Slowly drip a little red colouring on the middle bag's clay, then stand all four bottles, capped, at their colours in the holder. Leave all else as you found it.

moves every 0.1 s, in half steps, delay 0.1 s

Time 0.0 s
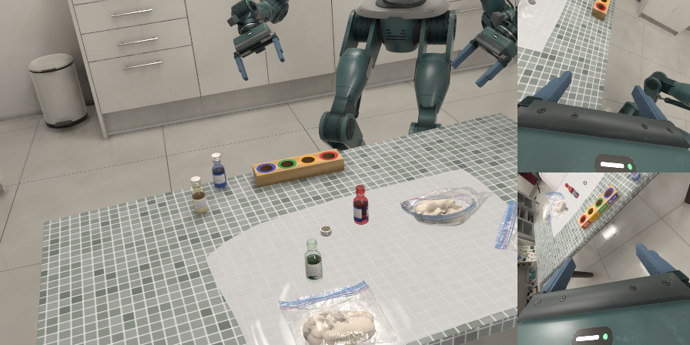C529 R489642660521561424408538504110e500626771 L621648622425565488474487596110e670637699

hold
B501499502
B504496505
B509491511
B514486517
B518483522
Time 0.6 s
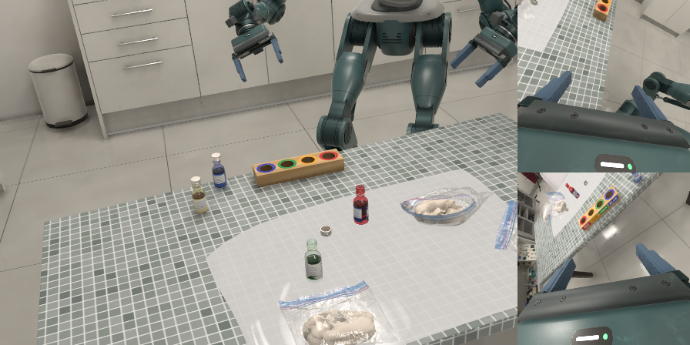C529 R487642656523561424407538502110e497626769 L620648621425565487472488595110e668637699

B521479527
B525476531
B529472535
B532470539
B534468543
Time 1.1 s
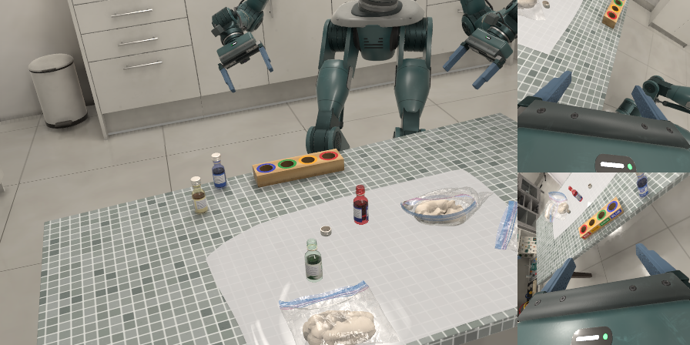C529 R480642637531561427408538492110e478626752 L616648618427565478462488591110e655637700

B536467545
B538465546
B539464547
B539463548
B539464548
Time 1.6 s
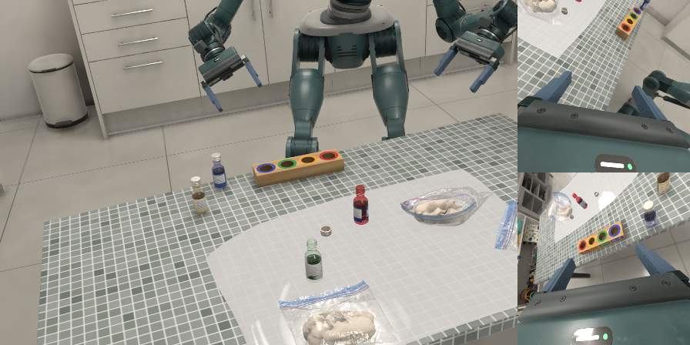C529 R473642607544561434411538476110e452626720 L610648611432565466446488583110e635637700

B538465547
B537465546
B535467543
B532469540
B530472537
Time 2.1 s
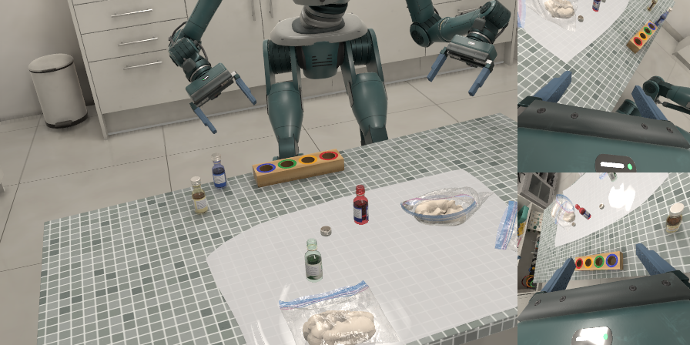C529 R471642576554561442416538461110e431626684 L606648604439565455433488573110e615637695

B527474534
B523478529
B519482524
B515486519
B511489514
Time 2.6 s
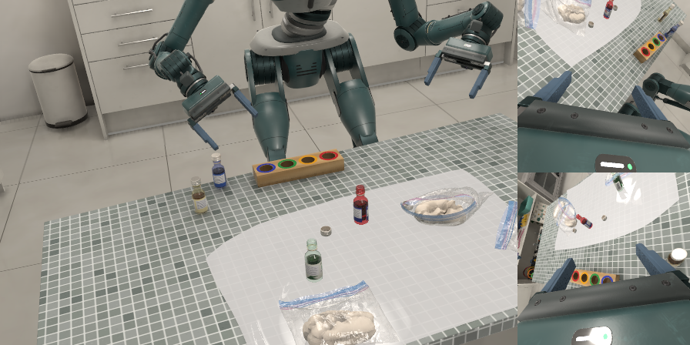C529 R473642557560561449421538452110e420626657 L604648599444565448425488565110e602637690

B506493508
hold
hold
R513496495504500502460 L495494490498500500460
R531492485508502503460 L487486477494500503460
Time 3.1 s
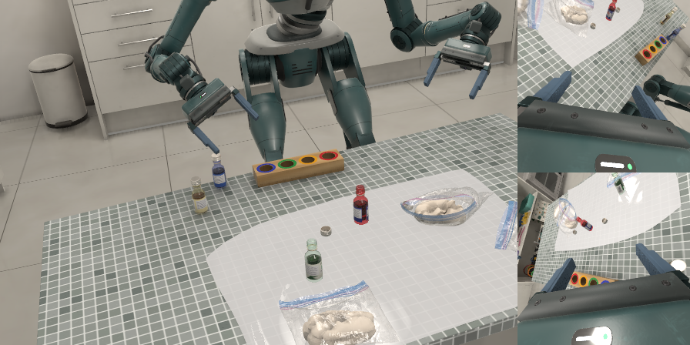C529 R474642553561561450422538451110e418626651 L603648598445565447424488564110e599637689

R553488472513502505460 L476474460488502503460
R575482466517502506460 L468462447484502504460
R590480460519502508460 L465454437483502506460
R596482459519500508460e569506394 L461452434481504506460
R602484461515496506464e580502399 L458452430479504506500
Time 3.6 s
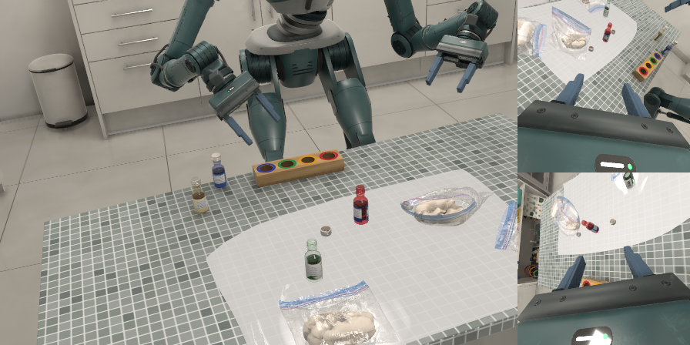C529 R492638545557571458419540457066e425628632 L596639585442556441425493566065e598639681

R605488462513494507500e581496411 L460450430477504507500
R605494466507492507500e580490423 L462450432477506509500
R607498468503490506500e579486435 L463450434477508509500
R610504472497486506500e577486447 L461448434475508509500
R608510476491482507500e574486460 L461446434473510509500
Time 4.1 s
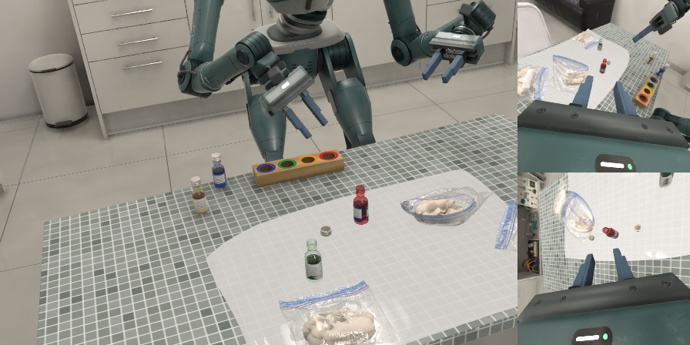C529 R521636535554578468419538455035e447626609 L585626566435538434430503571039e595639665

R608520480485480506500 L463444434469512511500
R607526484478476504500 L465446435469514513500
R607534488472472505500 L467446437467516516500
R604538493466470506500 L470446443466518516500
R598542497462470506500 L474450450467518516500
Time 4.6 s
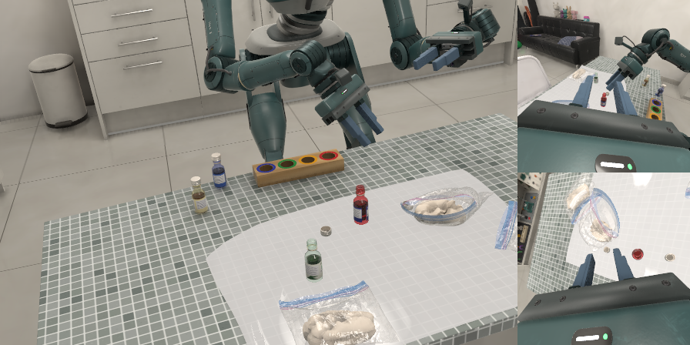C529 R550643531557575466430523432035e466623601 L575611549424511437438516577039e591637648

R589542500462472506500 L480456460472516517500
R567534503470478503500 L487468473479512514500
R540522502480484500500 L494482485487508507500
R518512502 L497492492492504505500
R504504502496498500500
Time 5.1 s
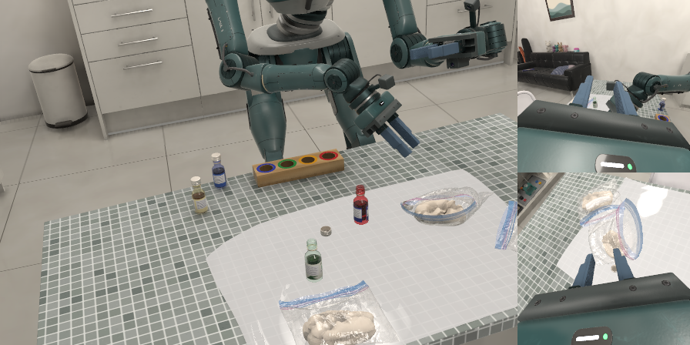C529 R568651531562568460445500417035e476622601 L571602541416490446445526580039e588632635

hold
R498500500500500500500
R500502500
R500510500e504512504 L500508500e496510498
R500524500e504526504 L500524500e496524498
R500540500e502538502 L500540500e498538500
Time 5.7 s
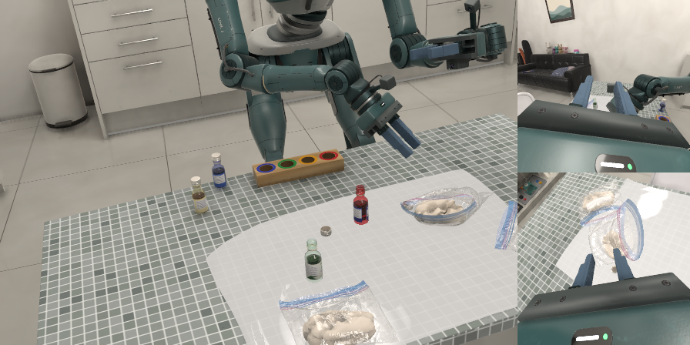C529 R568652531562567459445500416035e476623601 L571603541417489446445526580039e588632635

R500548498e500544502 L500550500e500544502
R500550500e500544502 L500550500e500544502
R500548500e500542502 L500548500e500542502
R500540500e500540500 L500540500e500540500
R500538500e500540500 L500540500e500540500
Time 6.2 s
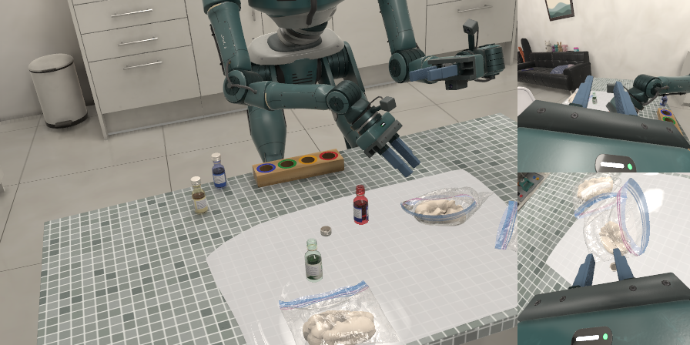C529 R568665531561568459445500416035e477634602 L571616541417489446445526580039e587643635

R500538500e500540498 L500538500e500540500
R500536500e500540498 L500536500e502540498
R500524500e500538496 L500524500e502536496
R500510498 L500510500
hold
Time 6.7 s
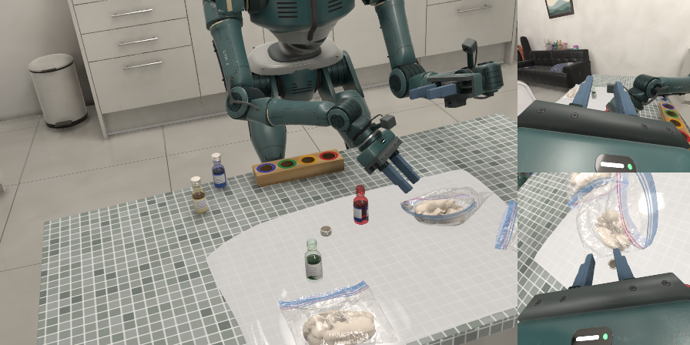C529 R568674532562568459445500416035e477644601 L571625541417489446445525580039e587654635

hold
hold
hold
R490500501
R482500500
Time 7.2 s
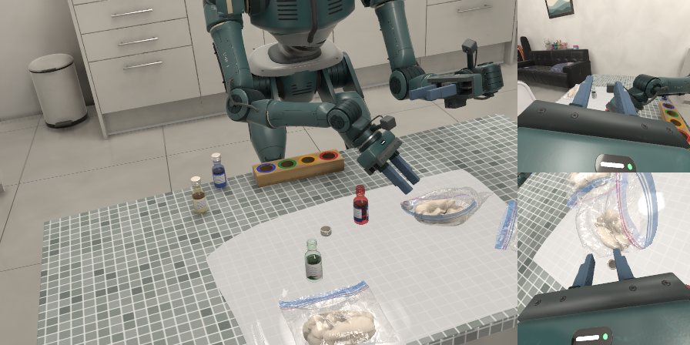C529 R568674531562568459445500416035e477645601 L571625541417489446445525580039e587654635

R477502496
R481502496
R488502497
hold
hold
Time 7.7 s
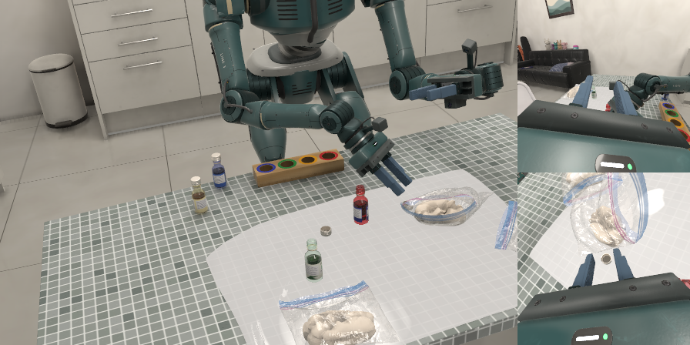C529 R563674531561568459445500416035e473646601 L571625541417489446445525580039e587654635

R502504500
R502510498
R504518498
R506524495
R508526495500498500500
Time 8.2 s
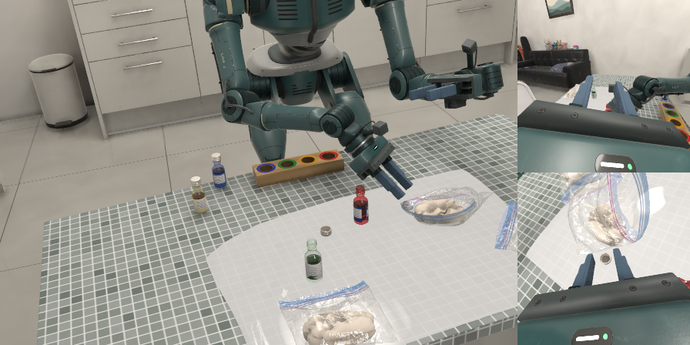C529 R564677530562568459445500416035e473646602 L571625541417489446445525580039e587654635

R508524495
R508520495
R506516497
R504512498
R502508500500500500465
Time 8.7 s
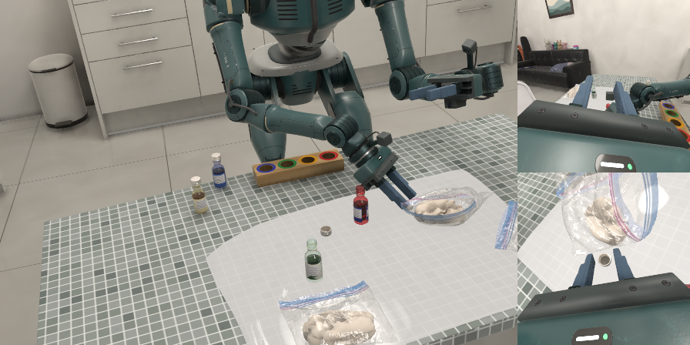C529 R566682529562568460446500416035e476645602 L571625541417489446445525580039e587654635

hold
hold
hold
hold
R498490500
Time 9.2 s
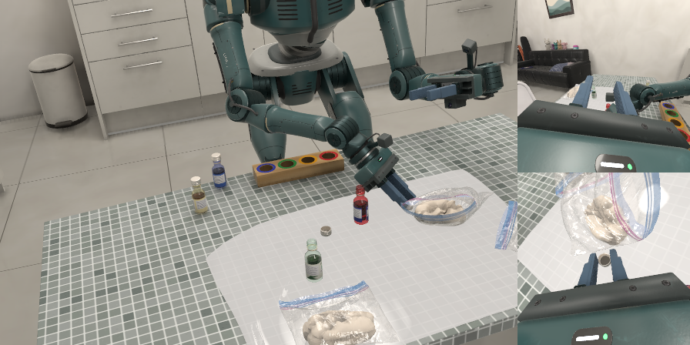C529 R566683529562568460446500416023e476645602 L571625541417489446445525580039e587654635

R496476500502500498500 L500502500502500498500
R496452496505502489500
R499432492508506479500
R502414486512508462500
R504404479519510450500
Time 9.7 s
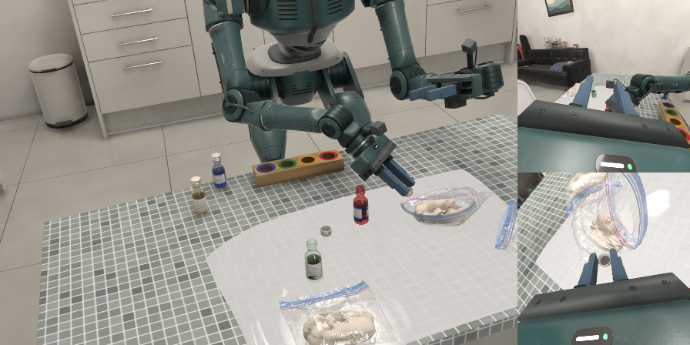C529 R566671528568562461444510418023e474645601 L571625541416490446445525580039e588654635

R504404481526510443500
R505402487532510438500e505510511
R500408498535508438500
R497412506539504437500
R493414513544500439500
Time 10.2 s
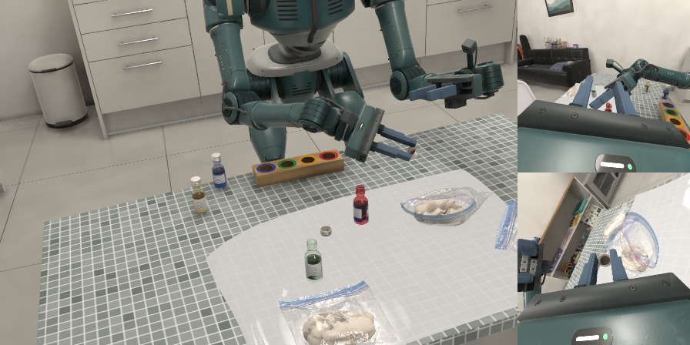C529 R566646525590528467457560433023e473646602 L571625541416490446445525580039e588654635

R492420521548496440500
R491426525548494444500
R489434527545492451500
R492450523534492464500
R494470515522494478500e516506514
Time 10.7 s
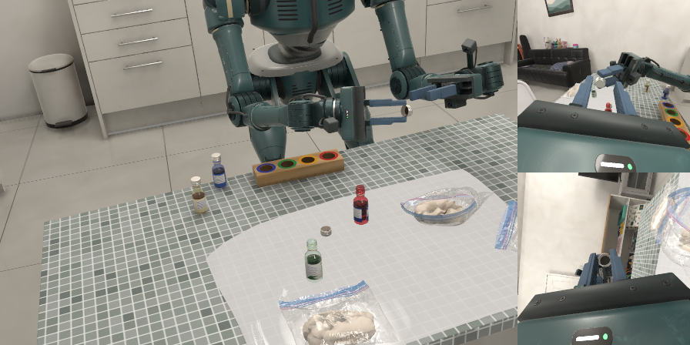C529 R563626531597493476498594466023e476650608 L571625541416490446445525580039e588654635

R497486508511496489500
hold
hold
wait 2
L496500496
L489500493
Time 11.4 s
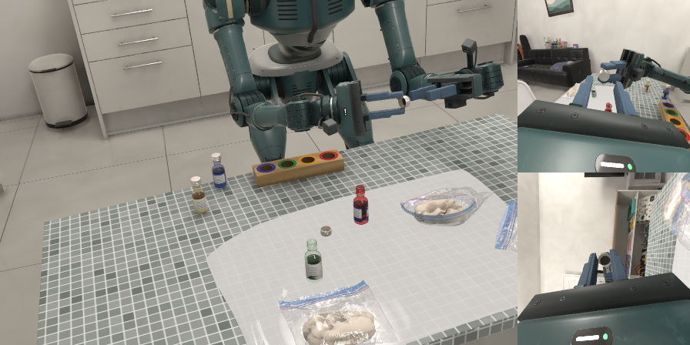C529 R563623533597488478506596473023e478651610 L571625541416490446445525580039e588654635

L481500488
L474500485
L472500483
L472498483
L476498486
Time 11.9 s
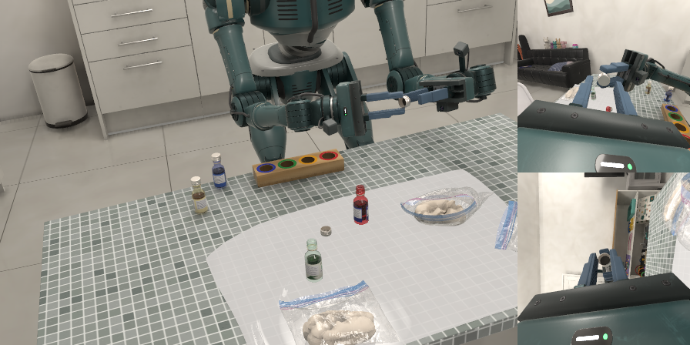C529 R563623533597488478506596473023e478651610 L565625537416490446445525580039e585653633

L481498488
L487500491
L491500495500500500461
hold
hold
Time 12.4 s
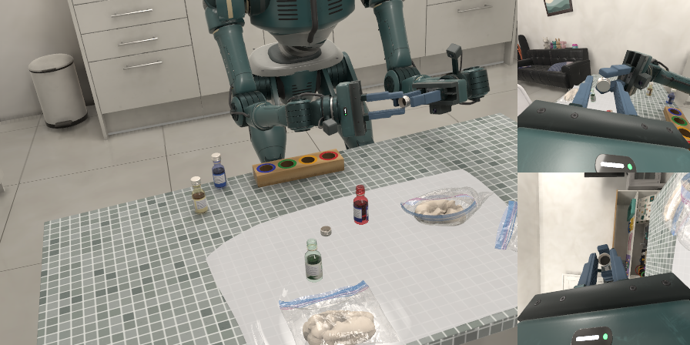C529 R563623533597488478506596473023e478651610 L561625534416490446445525580039e583653631

L500500500
hold
hold
hold
hold
hold
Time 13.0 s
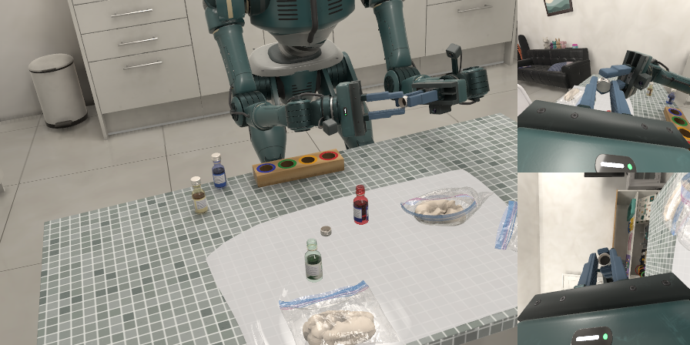C529 R563623533597488478506596473023e478651610 L561625534416490446445525580024e583653631

hold
R500500500500500500517
hold
hold
hold
hold
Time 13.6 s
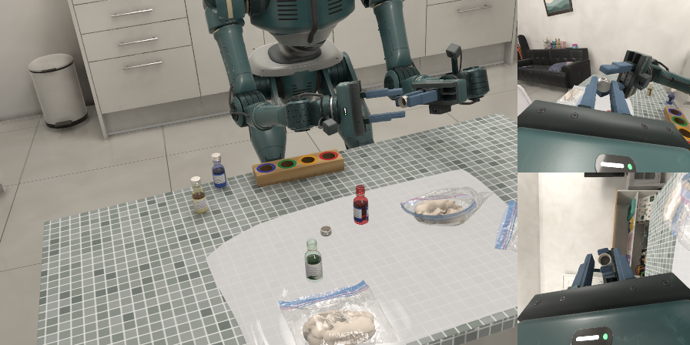C529 R563623533597488478506596473040e478651610 L561625534416490446445525580023e583653631

R496500500 L504500502
R490502501 L508500503
R480504502 L513502507
R472508501496502502500 L517504510502500498500
R465522494487506509500 L521510508509498493500
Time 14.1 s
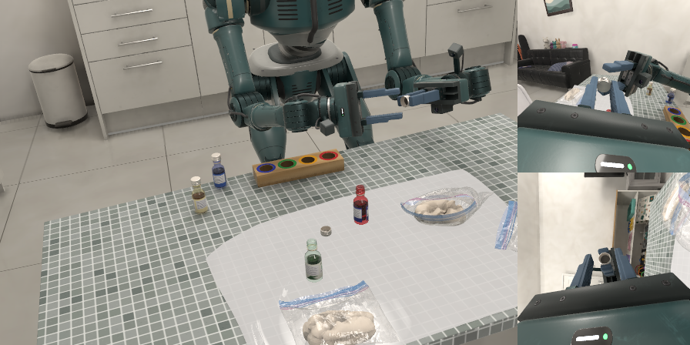C529 R560624533597488478506596473040e477652610 L563625535416490446445525580023e584653632

R458540484478512519518 L521516504519498488500
R451562475465516528500 L520524498528498483500
R449578471452518537500 L521528494536496478500
R449590475442516542500 L523530491540494476500
R450594483438514545500 L523530491541494473500
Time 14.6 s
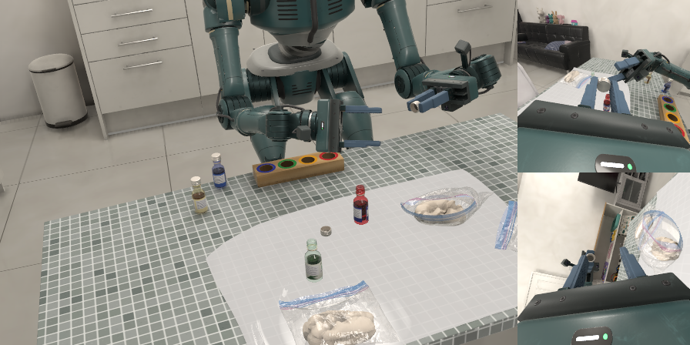C529 R549636528595500468482584449058e467654613 L569630536418512444446516583023e592652632

R453598493437510545500e473516531 L525532491541492471500
R456596499435506547500e477514533 L525532493539490472500
R460592502439502547500e479512528 L524530495536490476500
R464586504442500544500 L522528496534490476500
R474564505457498533500 L516520496524492481500
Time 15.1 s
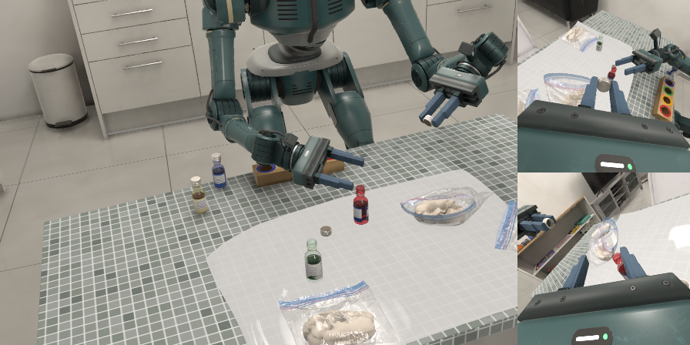C529 R536662526588516455452528417058e460658620 L575639534430551450442499581023e601645627

R482542504472498521500 L512512497517492488500
R492518501487500511500 L506506499508496495500
R498506500
hold
L500500500500500500500
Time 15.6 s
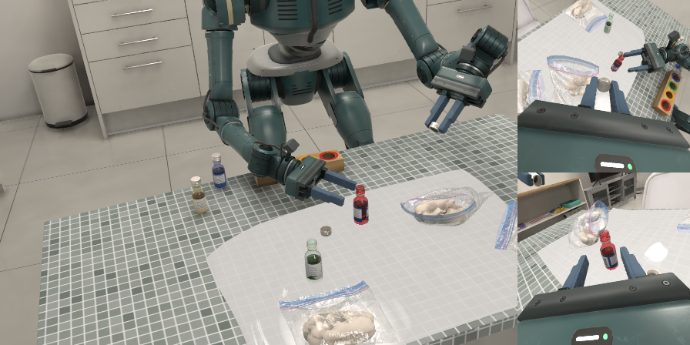C529 R532672527585521451450500413058e457659623 L578642533438564455437494578023e603642624

R498500500
R490498501
R482498502
R478500502500498498500
R480500502
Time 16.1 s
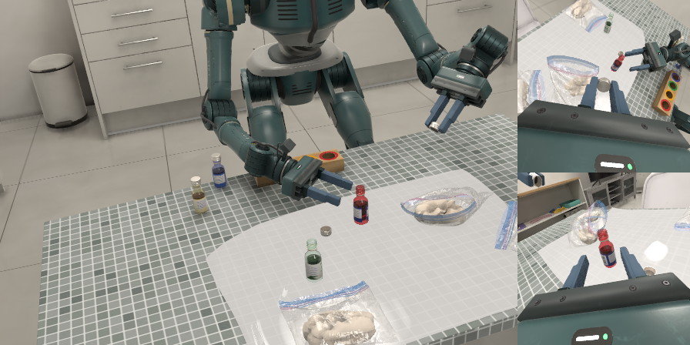C529 R530672527585521451450500413058e456659624 L578642533438564455437494578023e603642624

R488500499
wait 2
R500500500
hold
R506502497
R513504493
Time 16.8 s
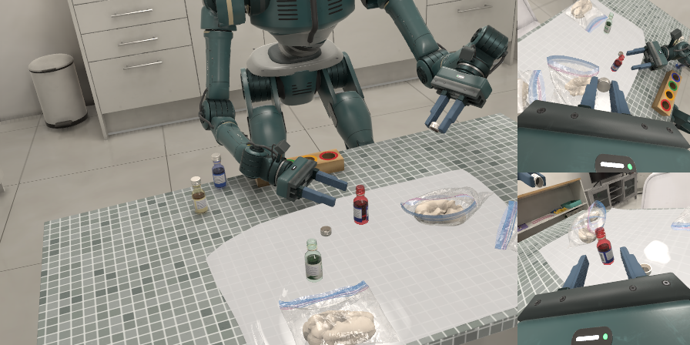C529 R528672527585521452451500413058e455659624 L578642533438564455437494578023e603642624

R523510485500502500500
R528514483
R532514482
R530512483
R527510485
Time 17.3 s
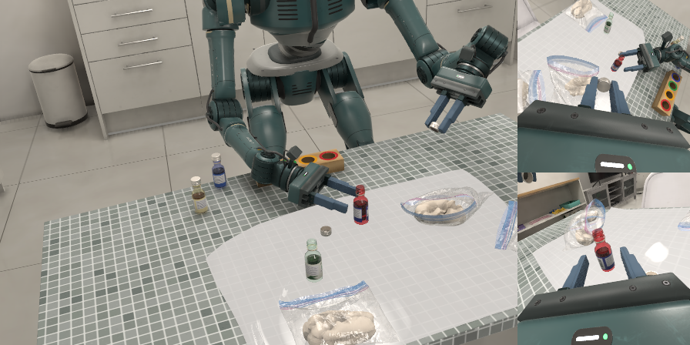C529 R534675523585520451450500413058e460658620 L578642533438564455437494578023e603642624

R523510487
R517506490
R510504495500500502460
R504502498500500500460
R500502498500500500460
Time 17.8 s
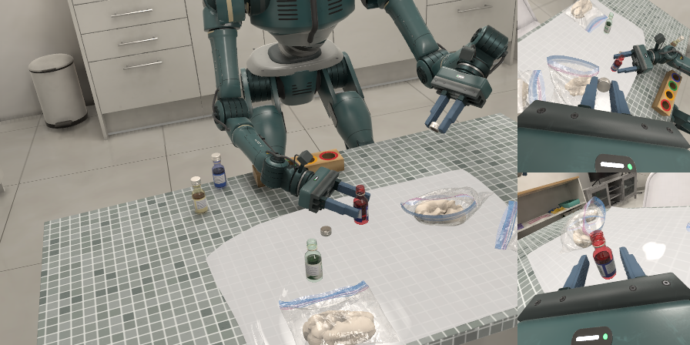C529 R539676520585521451450500413052e465656617 L578642533438564455437494578023e603642624

R500500500500500500460
R500498500500500500462
R500500500
R500498500
R502490500498500500500
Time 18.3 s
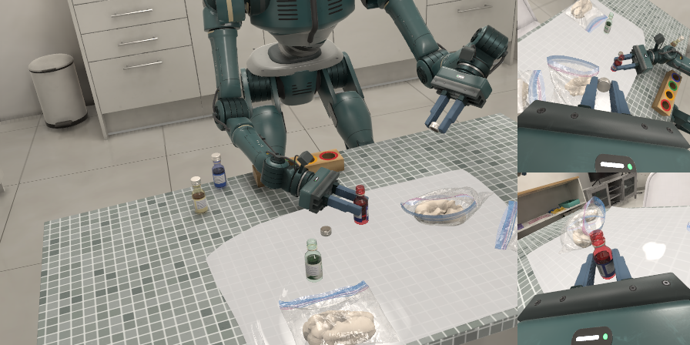C529 R539677520585521451450500413030e465656616 L578642533438564455437494578023e603642624

R506478497496500504500
R519458494489496511500
R539442488478490522500e507484471
R564444477466484536500
R581452465455480547500
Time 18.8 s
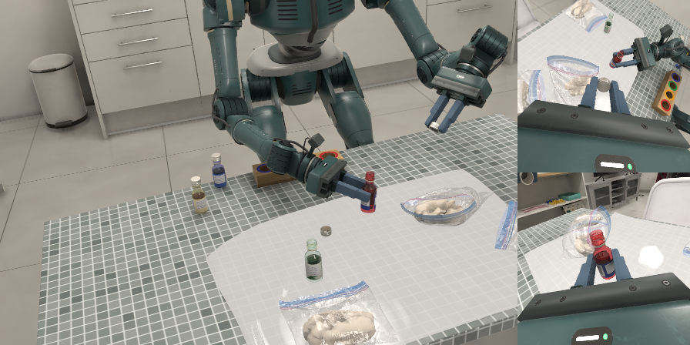C529 R545667518584525453456484412030e465654613 L578642533438564455437494578023e603642624

R587476448446478556500
R582502441444476558500
R566522443451478552500
R549530450460482543500
R529526467475490527500
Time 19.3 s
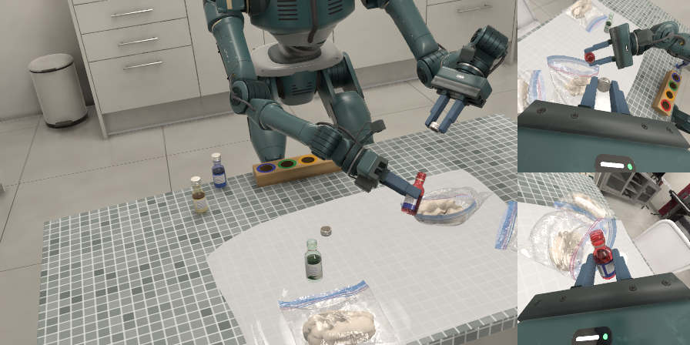C529 R566665504577543453494432427030e480637594 L578642533438564455437494578023e603642624

R510516485489496511500
R502510496
hold
R502500500500500500500
hold
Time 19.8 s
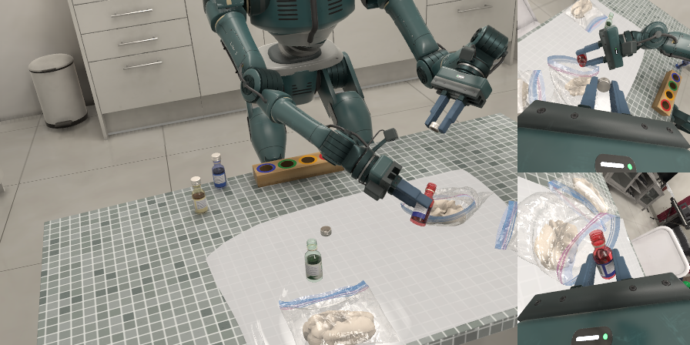C529 R568668501575545452502426433030e488629591 L578642533438564455437494578023e603642624

hold
hold
R496500500498500502500
R492500501494500505500
R488502499491502507500
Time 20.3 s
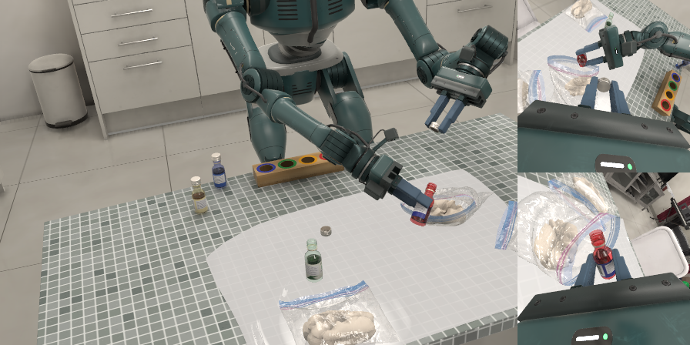C529 R568668501575546451503425434030e488629590 L578642533438564455437494578023e603642624

R484504498487502509500
R482502498483502512500
R482502498483502514500
R484502498485502512500
R488502497487500509500
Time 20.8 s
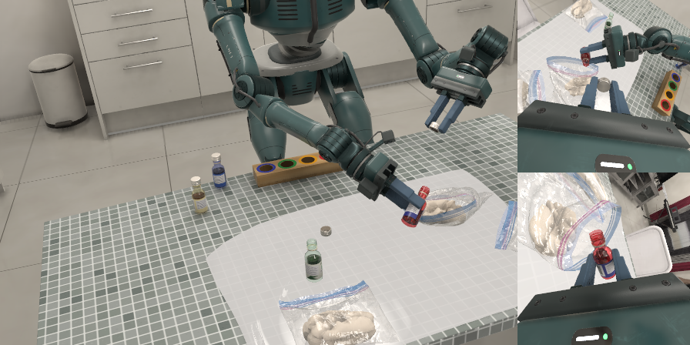C529 R564669501569546444510417445030e483633592 L578642533438564455437494578023e603642624

R494502499489500509500
R498500498491500507500
R498500500491500507500
R498502500493500507500
R500502500494500505500
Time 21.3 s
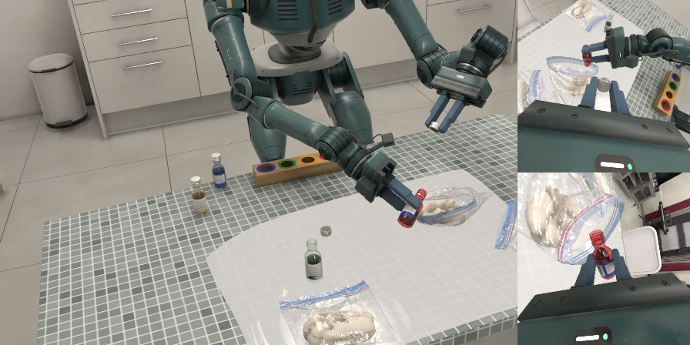C529 R562669500566545440516413453030e481635593 L578642533438564455437494578023e603642624

R500500498494500505500
R500500500494500505500
R500500500496500502500
R500500500496500502500
hold
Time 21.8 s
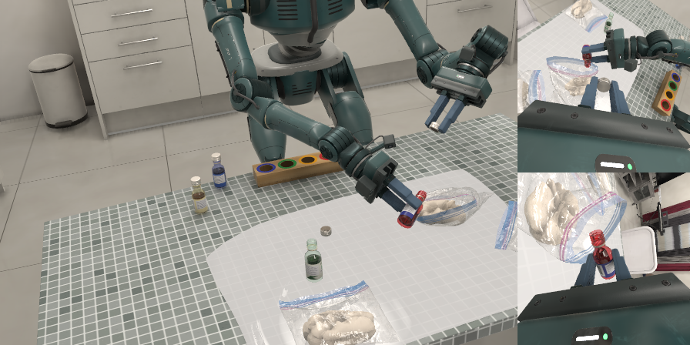C529 R562669500564545438519412456030e481636593 L578642533438564455437494578023e603642624

R500500500498500502500
hold
R500500500498500500500
R500500500498500500500
hold
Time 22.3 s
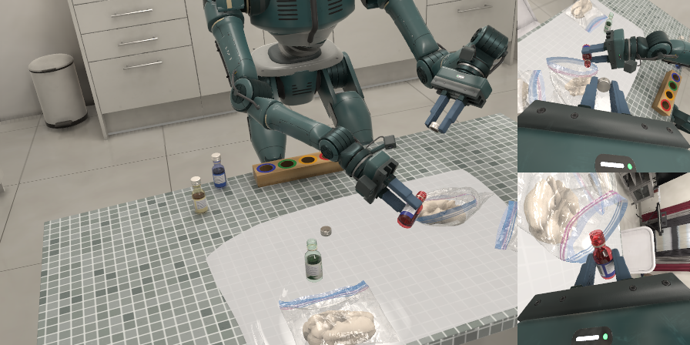C529 R562669500563545437521412458030e481636593 L578642533438564455437494578023e603642624

hold
R500500500498500502500
hold
hold
hold
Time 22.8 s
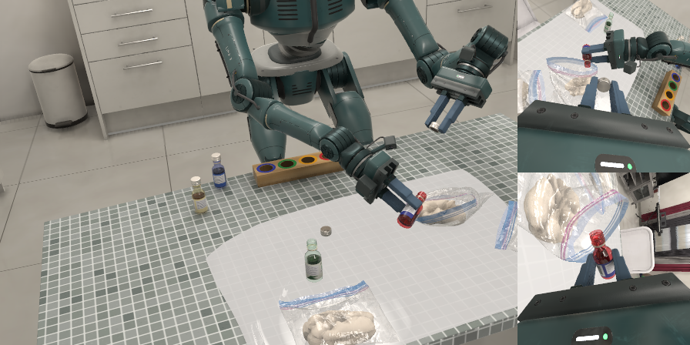C529 R562670500563545436522411459030e481636594 L578642533438564455437494578023e603642624

hold
hold
hold
hold
hold
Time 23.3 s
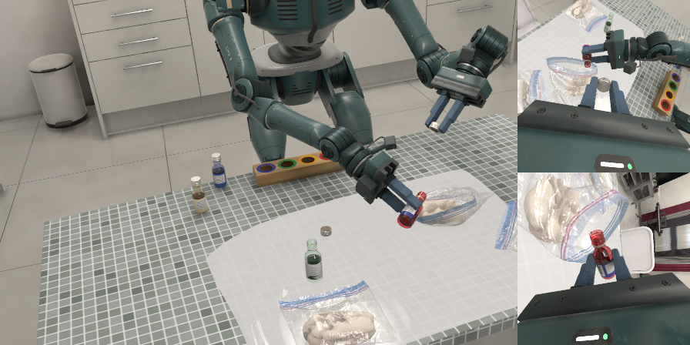C529 R562670500563545436522411459030e481636594 L578642533438564455437494578023e603642624

hold
hold
R500498500498500500500
hold
hold
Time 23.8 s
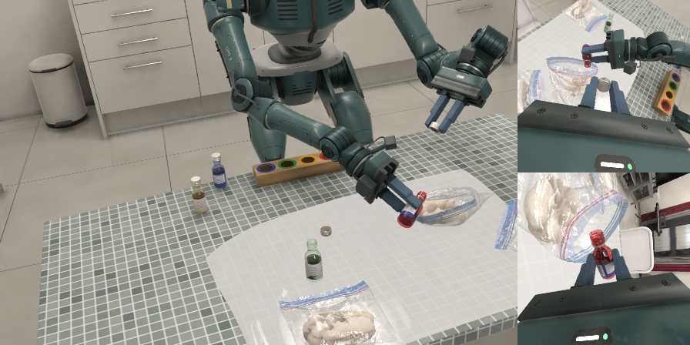C529 R562669500563544436522411460030e481636594 L578642533438564455437494578023e603642624

hold
hold
hold
hold
hold
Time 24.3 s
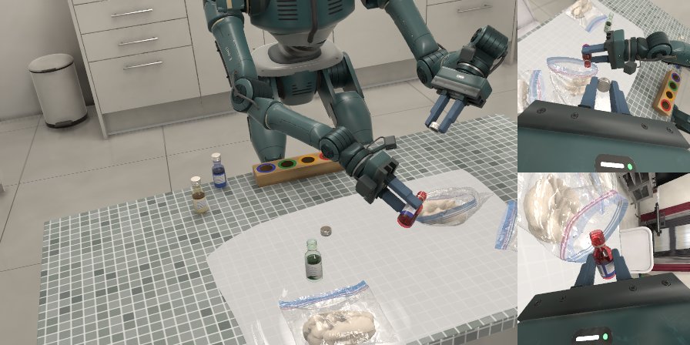C529 R562669500563544436522411460030e481636594 L578642533438564455437494578023e603642624

hold
hold
hold
hold
hold
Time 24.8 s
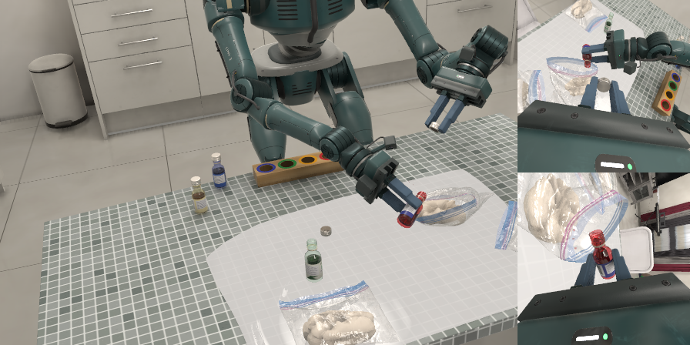C529 R562669500563544436522411460030e481636594 L578642533438564455437494578023e603642624

hold
hold
hold
hold
R500500500498500502500
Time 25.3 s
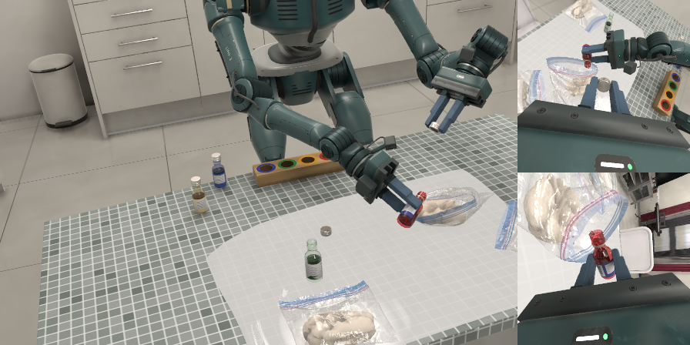C529 R562669500563544436522411460030e481636594 L578642533438564455437494578023e603642624

hold
hold
hold
hold
R500498500
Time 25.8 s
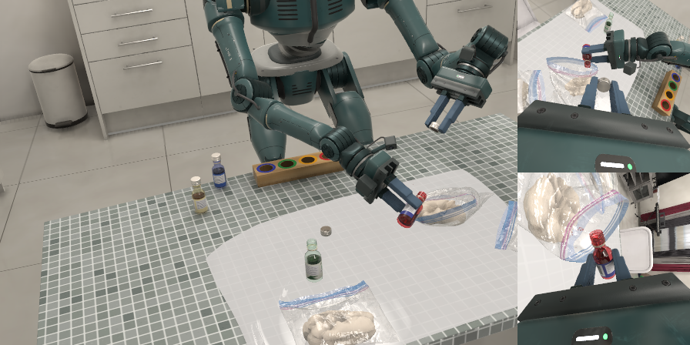C529 R562669500562545436523411460030e481636594 L578642533438564455437494578023e603642624

hold
hold
hold
hold
R500500498498500500500
